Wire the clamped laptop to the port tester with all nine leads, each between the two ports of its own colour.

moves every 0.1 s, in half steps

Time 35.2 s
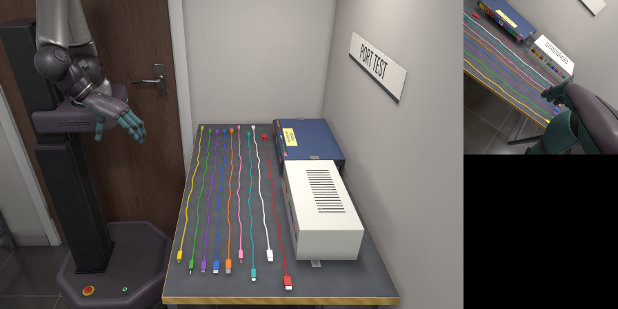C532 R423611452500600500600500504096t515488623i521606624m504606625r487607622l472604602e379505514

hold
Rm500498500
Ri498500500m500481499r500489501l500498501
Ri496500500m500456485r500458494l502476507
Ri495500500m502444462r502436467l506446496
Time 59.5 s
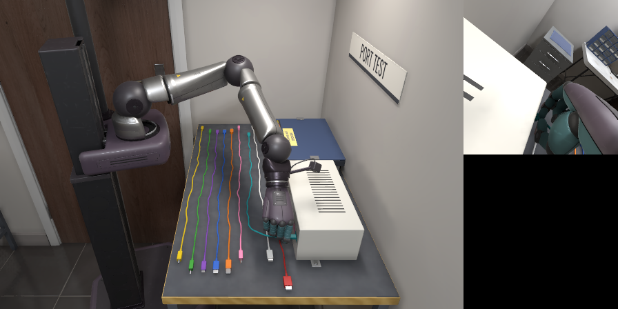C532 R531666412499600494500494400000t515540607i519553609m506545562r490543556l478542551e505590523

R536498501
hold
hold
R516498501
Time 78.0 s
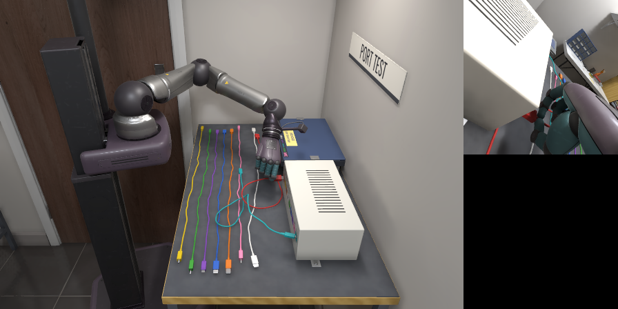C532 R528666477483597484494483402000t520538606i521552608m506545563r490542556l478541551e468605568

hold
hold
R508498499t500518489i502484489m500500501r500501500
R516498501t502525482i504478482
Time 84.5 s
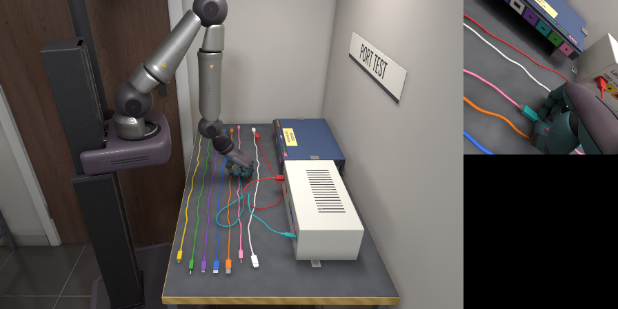C532 R505680500493600500600507500000t518535606i519552608m506544574r490541566l479539559e484540507

Rt501513493i502490493l501500497
R498498500i502491494m500500497r500500497
R500490500t501511495m500500497r500500497l501501498
R502484504500500498500m500500497l500500498
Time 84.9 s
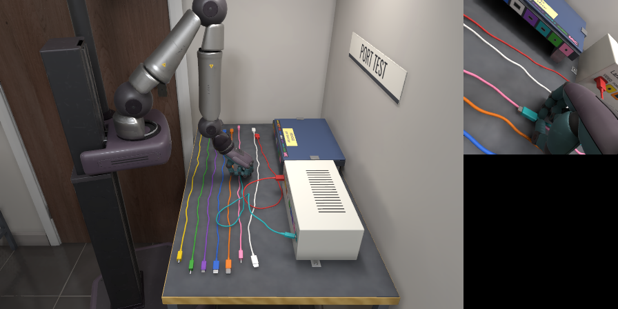C532 R505679500493600500600507500000t518537606i519552607m507544570r490541562l479540556e483540507

R507480512500500494500t501508496i502493496m500500497r500500497l500500498
R512482521499500490500t501505498i501495498m500500497r500500497l500500498
R514486523499500490500t500504498i499496498r499501498
R512490519499500492500
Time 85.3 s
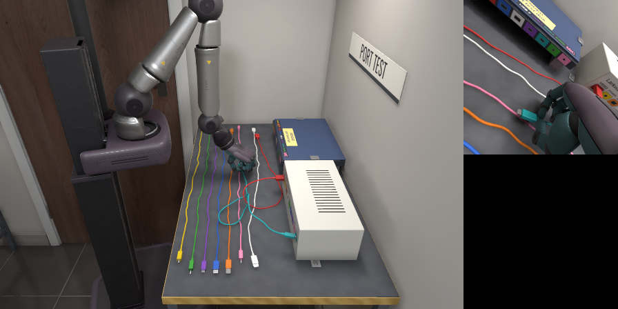C532 R507677503497600500600503500000t517537606i520552608m507544567r490541559l479540554e481538510

R507492510502500494500t501504499m500500501r500501501l500500501
hold
R500498500
Rt501504498m500500502r500500501l500500501
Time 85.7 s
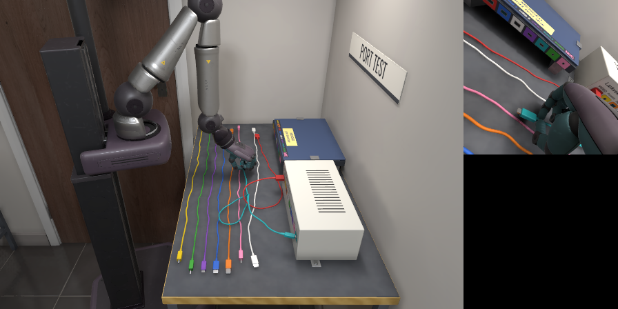C532 R508676505500600500600500500000t517537606i519552608m507544568r490542560l478540555e480538511

hold
Rr500499501
R500498502500508498500r500499501l501500501
R500496504500516498500m500500501r500499501
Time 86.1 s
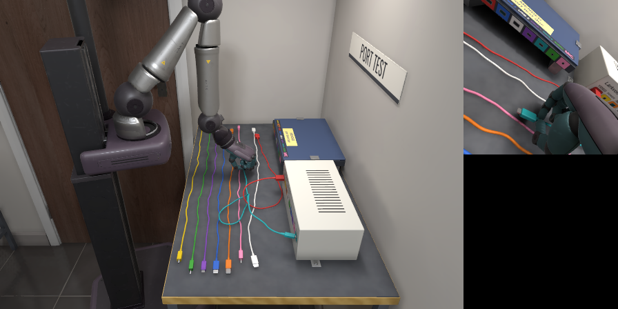C532 R509676505501600501600499498000t517537606i519552608m507544569r490541562l479540556e480538512

R503492510500528496500r500500501
R505490512500540494500l500500501
R507488515497552492500m499500501e451502592
R507486517497560490500
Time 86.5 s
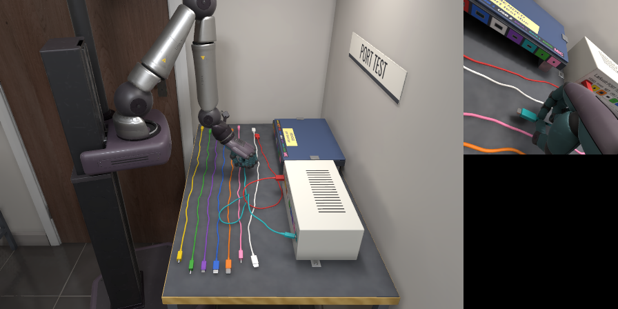C532 R510675507504600499596496473000t517537606i519552608m506544570r490541562l479540557e475537522

R508486519495562490500
R506486520495562490500e415518619
R506488520495558492500e412526611
R508488521497552492500e436520577
